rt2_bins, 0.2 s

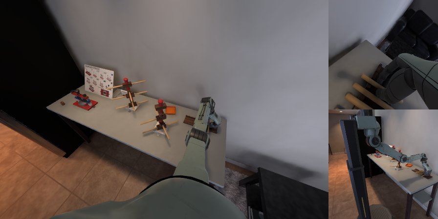R 780 -111 29, 0 14 -99, 1 -99 -14, 10, tips 19 37 149, 31 65 150, 8 66 150, -13 49 80. Base. Head 23 46. Camera 104 32 798, 64 27 -72, 39 -92 0

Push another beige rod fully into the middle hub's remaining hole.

0 127 130 142 130 129 131 255 129 135 126 127 125 128 127 125 127 128 128 125 128 128 128 128 128
